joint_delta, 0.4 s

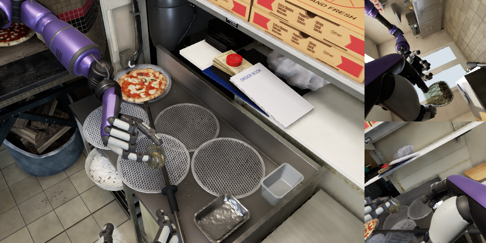R joints 67 31 -83 105 -122 22 -95, 672 160 1252, -29 84 -47, 95 33 0, 123, tips 26 7 218, 41 156 219, 11 156 219, -17 70 115, -37 69 105. L joints 80 91 -101 123 -1 22 -7, 666 417 1281, 91 -29 -29, 30 95 0, 26, tips 25 -45 218, 26 -116 219, 12 -79 109, -18 -75 98, -39 -73 89. Torso joints 721. Camera 853 -234 2106, -8 69 -72, 99 12 0

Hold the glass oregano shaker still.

R352435598451336503570501t500500500i500500500m500500500r500500500l500500500 L499404468440479589476485t502474494i503525493m500500500r500500500l501500500
